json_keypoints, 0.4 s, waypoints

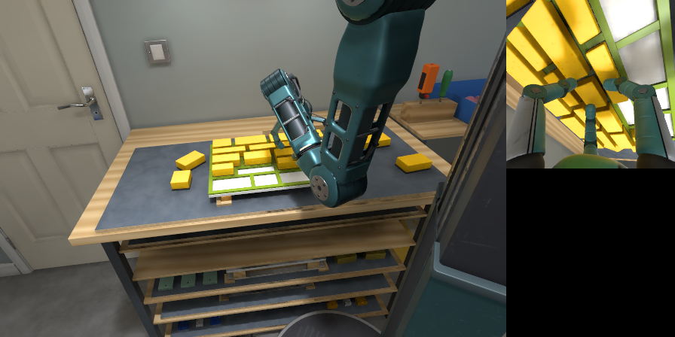R 305 -245 977, 13 -17 -98, 40 91 -11, 49, tips 0 -33 153, 27 16 151, -29 17 152. Base. Camera 12 450 1404, 44 -70 -55, -86 -50 -5
{"arm": {"points": [289.7, -224.5, 1094.6, 291.3, -276.3, 981.1, 318.4, -213.9, 973.6], "thumb": [0.0, -33.1, 152.6], "index": [27.1, 15.6, 151.3], "middle": [-28.8, 16.6, 152.2]}, "base": [0.0, 0.0, 0.000]}

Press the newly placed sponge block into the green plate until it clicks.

{"arm": {"points": [270.3, -284.6, 1111.5, 258.5, -331.6, 995.1, 304.1, -269.1, 991.0], "thumb": [0.0, -36.6, 152.6], "index": [32.1, 18.5, 151.9], "middle": [-31.6, 18.5, 152.2]}}
